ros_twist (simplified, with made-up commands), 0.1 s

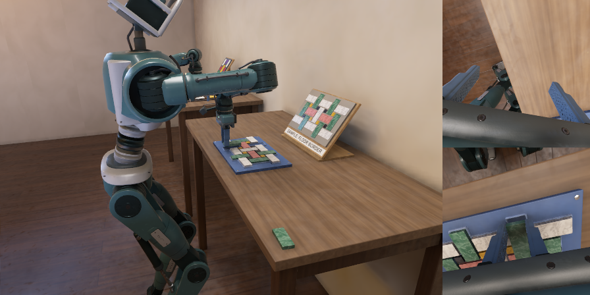R 325 27 47, 0 0 -100, 3 100 0, 29. L 293 412 152, 0 0 -100, 86 -50 0, 110. Base. Camera -15 -1125 485, 25 90 -36, 96 -28 -3

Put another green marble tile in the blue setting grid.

right_twist: {linear: {x: 0.008, y: 0.002, z: -0.003}, angular: {x: -0.02, y: 0.01, z: 0.06}}
right_gripper: {position: 0.001}
left_twist: {linear: {x: 0.000, y: 0.000, z: 0.000}, angular: {x: 0.00, y: 0.00, z: 0.00}}
left_gripper: {position: 0.110}
cmd_vel: {linear: {x: 0.000, y: 0.000}, angular: {z: 0.00}}
